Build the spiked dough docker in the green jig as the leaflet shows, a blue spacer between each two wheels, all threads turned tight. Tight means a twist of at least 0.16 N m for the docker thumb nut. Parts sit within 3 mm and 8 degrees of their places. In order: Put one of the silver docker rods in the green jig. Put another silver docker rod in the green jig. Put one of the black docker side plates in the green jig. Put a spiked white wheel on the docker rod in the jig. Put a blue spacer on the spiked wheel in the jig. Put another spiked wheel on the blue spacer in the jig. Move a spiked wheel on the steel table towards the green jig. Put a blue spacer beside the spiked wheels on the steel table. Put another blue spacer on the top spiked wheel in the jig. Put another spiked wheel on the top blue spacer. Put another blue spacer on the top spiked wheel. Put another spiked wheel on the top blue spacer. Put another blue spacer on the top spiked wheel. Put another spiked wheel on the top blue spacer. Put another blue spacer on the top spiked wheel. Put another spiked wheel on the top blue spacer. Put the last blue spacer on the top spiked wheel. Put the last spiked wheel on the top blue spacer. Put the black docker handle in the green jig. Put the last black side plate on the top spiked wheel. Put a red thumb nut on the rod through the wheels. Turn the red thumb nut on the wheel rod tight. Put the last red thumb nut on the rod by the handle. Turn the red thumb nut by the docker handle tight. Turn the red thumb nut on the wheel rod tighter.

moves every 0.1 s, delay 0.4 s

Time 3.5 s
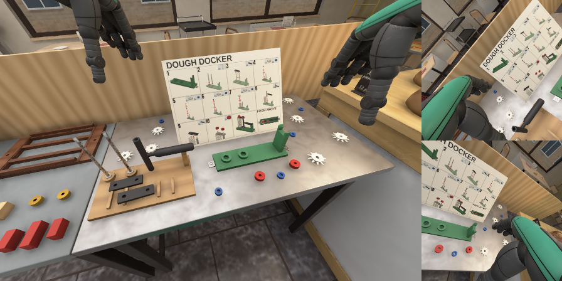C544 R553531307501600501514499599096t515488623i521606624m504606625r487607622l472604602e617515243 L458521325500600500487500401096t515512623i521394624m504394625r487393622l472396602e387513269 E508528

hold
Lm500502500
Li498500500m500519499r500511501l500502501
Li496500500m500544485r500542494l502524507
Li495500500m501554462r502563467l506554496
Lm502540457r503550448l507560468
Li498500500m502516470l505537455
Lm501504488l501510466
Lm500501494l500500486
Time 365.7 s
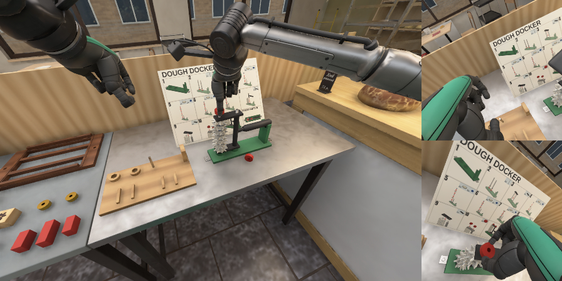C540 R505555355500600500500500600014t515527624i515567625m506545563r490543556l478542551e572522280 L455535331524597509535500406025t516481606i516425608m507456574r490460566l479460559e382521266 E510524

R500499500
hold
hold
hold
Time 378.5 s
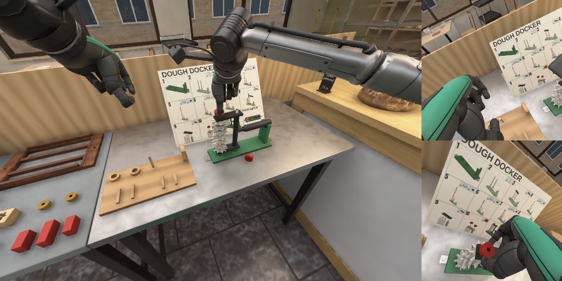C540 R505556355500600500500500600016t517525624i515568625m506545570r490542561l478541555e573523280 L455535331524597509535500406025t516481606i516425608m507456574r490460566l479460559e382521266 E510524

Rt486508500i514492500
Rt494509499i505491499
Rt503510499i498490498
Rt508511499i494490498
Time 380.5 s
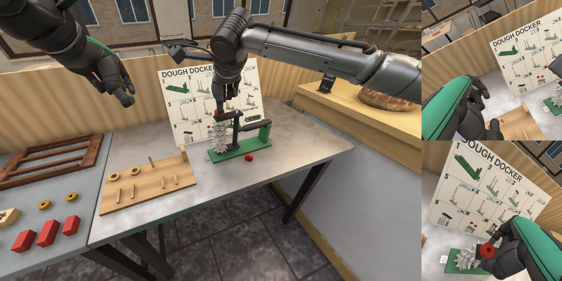C540 R505556355500600500500500600018t517524624i514570625m506545570r490542561l478541555e573523280 L455535331524597509535500406025t516481606i516425608m507456574r490460566l479460559e382521266 E510524

Rt491509499i509492499
Rt500510500i501491499
Rt507510499i495490498
Rt508510499i494490498
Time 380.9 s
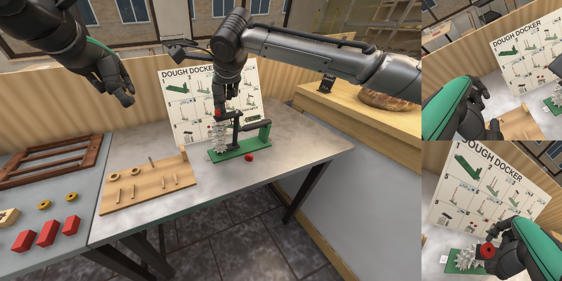C540 R505556355500600500500500600015t501526624i529567625m506545570r490542561l478541555e573523280 L455535331524597509535500406025t516481606i516425608m507456574r490460566l479460559e382521266 E510524

Rt508505499i494493498
Rt509504500i495494498
Rt510504499i494494497
Rt511505498i493495497
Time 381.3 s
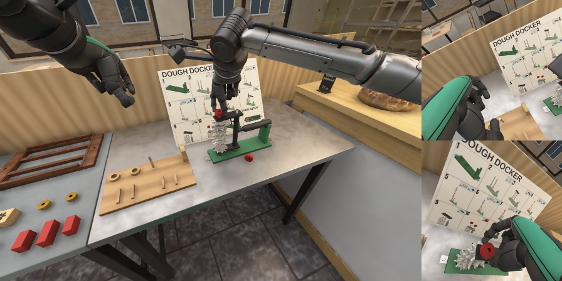C540 R505556355500600500500500600003t500535624i531560625m506545570r490542561l478541555e573523280 L455535331524597509535500406025t516481606i516425608m507456574r490460566l479460559e382521266 E510524

Rt511506498i492494497
Rt512507498i492494498
Rt511508498i493492498
Rt510510497
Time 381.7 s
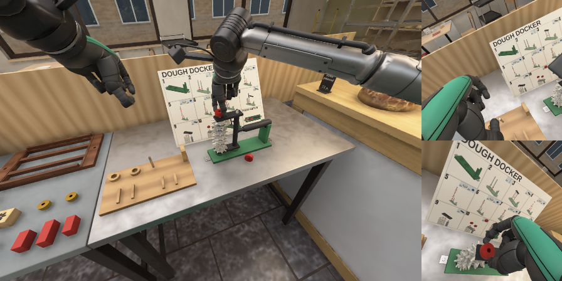C540 R505556355500600500500500600009t504531624i526563625m506545570r490542561l478541555e573523280 L455535331524597509535500406025t516481606i516425608m507456574r490460566l479460559e382521266 E510524

hold
Rt503498500i498502500
Rt502495500i499505500
Rt500496500
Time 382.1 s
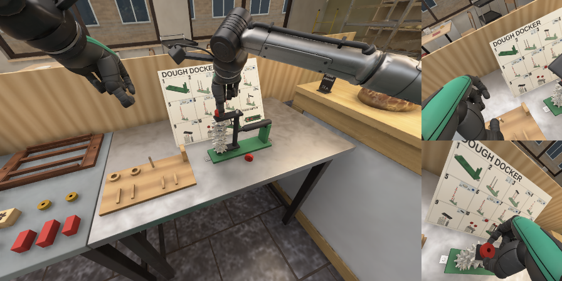C540 R505556355500600500500500600014t514527624i516566625m506545570r490542561l478541555e573523280 L455535331524597509535500406025t516481606i516425608m507456574r490460566l479460559e382521266 E510524

Rt493498499i506502499
Rt485502500i513498500
Rt482507500i516493500
Rt488509500i512492500
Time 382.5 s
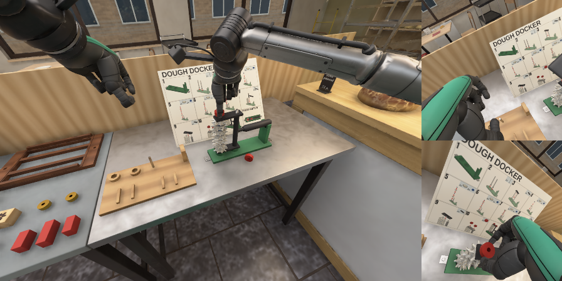C540 R505556355500600500500500600019t517523624i515570625m506545570r490542561l478541555e573523280 L455535331524597509535500406025t516481606i516425608m507456574r490460566l479460559e382521266 E510524

Rt497509500i504491499
Rt504510499i496491498
Rt508510499i494490498
Rt508506500i494493498
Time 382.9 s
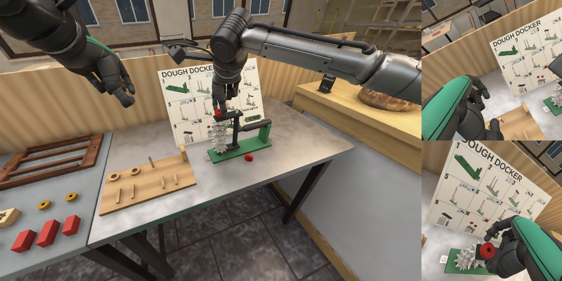C540 R505556355500600500500500600012t499528624i532565625m506545570r490542561l478541555e573523280 L455535331524597509535500406025t516481606i516425608m507456574r490460566l479460559e382521266 E510524

Rt509505500
Rt509504499i494494497
Rt510505498i494494497
Rt511505498i493494497
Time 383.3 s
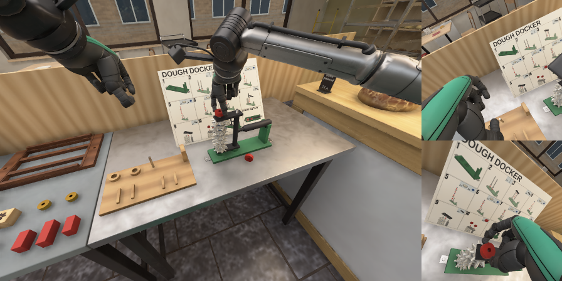C540 R505556355500600500500500600003t500534624i530560625m506545570r490542561l478541555e573523280 L455535331524597509535500406025t516481606i516425608m507456574r490460566l479460559e382521266 E510524

Rt512506498i493494498
Rt512508498i493493498
Rt511509497i494492497
Ri496491497
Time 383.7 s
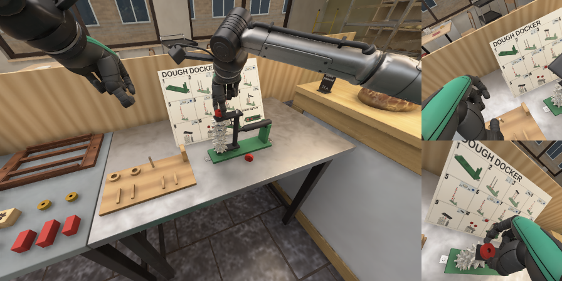C540 R505556355500600500500500600010t505530624i525563625m506545570r490542561l478541555e573523280 L455535331524597509535500406025t516481606i516425608m507456574r490460566l479460559e382521266 E510524

Rt504500500i497501500
Rt502497500i498504500
Rt501496500i499505500
Rt496497500i503503500
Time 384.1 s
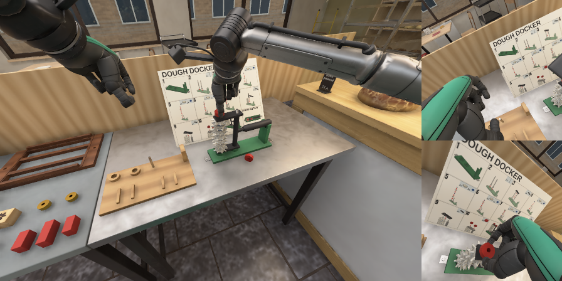C540 R505556355500600500500500600014t515527624i516566625m506545570r490542561l478541555e573523280 L455535331524597509535500406025t516481606i516425608m507456574r490460566l479460559e382521266 E510524

Rt488500500i510500500
Rt483505500i516495500
Rt484508500i515492500
Rt492509499i507492499
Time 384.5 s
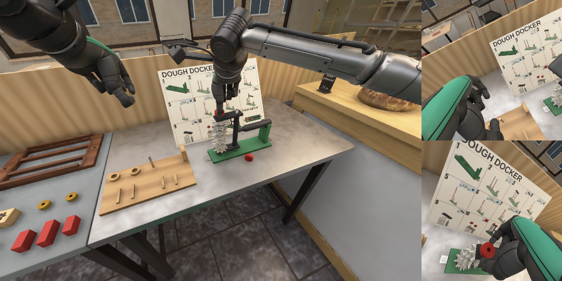C540 R505556355500600500500500600020t516523624i515571625m506545570r490542561l478541555e573523280 L455535331524597509535500406025t516481606i516425608m507456574r490460566l479460559e382521266 E510524

Rt502510499i499491498
Rt508511499i494490498
Rt509507500i494492499
Rt508505500
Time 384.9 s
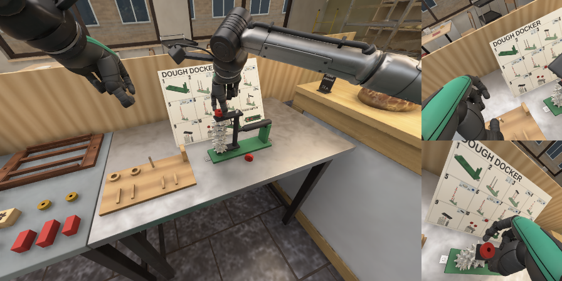C540 R505556355500600500500500600010t497530624i533563625m506545570r490542561l478541555e573523280 L455535331524597509535500406025t516481606i516425608m507456574r490460566l479460559e382521266 E510524

Rt509505500i495494498
Rt510505499i494494497
Rt511505498i493494497
Rt512506498i492494497
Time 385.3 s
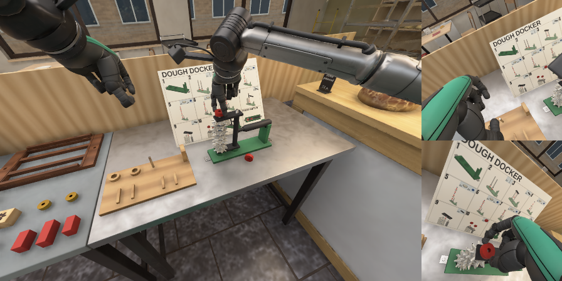C540 R505556355500600500500500600004t501534624i530561625m506545570r490542561l478541555e573523280 L455535331524597509535500406025t516481606i516425608m507456574r490460566l479460559e382521266 E510524

Rt512507497i492493497
Rt511509497i493492497
Rt510510497
Rt505500500i497501500
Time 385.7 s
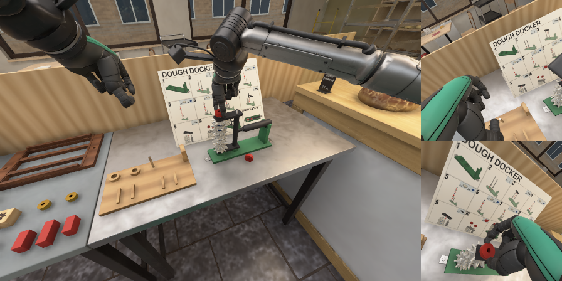C540 R505556355500600500500500600011t507529624i523564625m506545570r490542561l478541555e573523280 L455535331524597509535500406025t516481606i516425608m507456574r490460566l479460559e382521266 E510524

Rt503498499i499503500
Rt501496499i499505500
Rt498497500i501504500
Rt491499500i507501500
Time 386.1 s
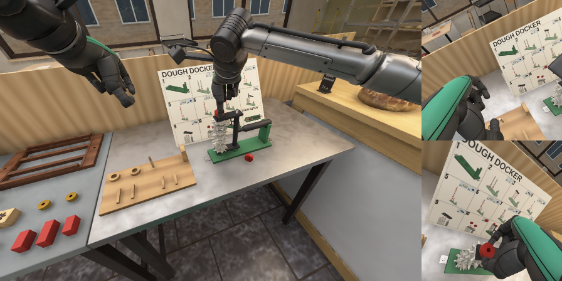C540 R505556355500600500500500600014t516526624i515566625m506545570r490542561l478541555e573523280 L455535331524597509535500406025t516481606i516425608m507456574r490460566l479460559e382521266 E510524

R500500500t485503500i514497500
Rt483507500i516493500
Rt489509500i510492500
Rt498509500i502491499
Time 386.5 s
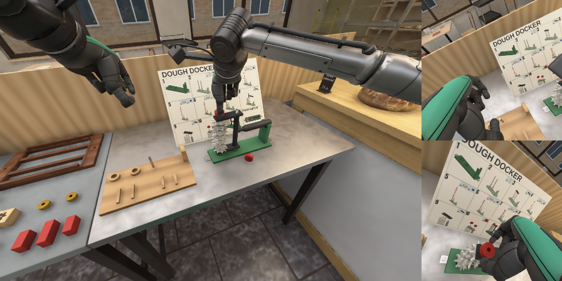C540 R505556355500600500500500600020t514523624i517571625m506545570r490542561l478541555e573523280 L455535331524597509535500406025t516481606i516425608m507456574r490460566l479460559e382521266 E510524

Rt505511499i495490498
Rt508510499i494490497
Rt508506500i495493498
Rt509504500i495494498
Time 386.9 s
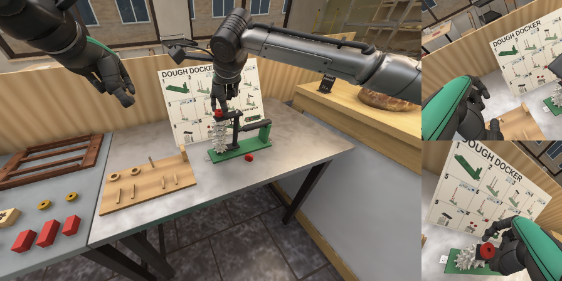C540 R505556355500600500500500600007t498532624i532562625m506545570r490542561l478541555e573523280 L455535331524597509535500406025t516481606i516425608m507456574r490460566l479460559e382521266 E510524

Rt510504499i494494498
Rt510504498i493494497
Rt512505498i493494497
Rt512507498i493494497
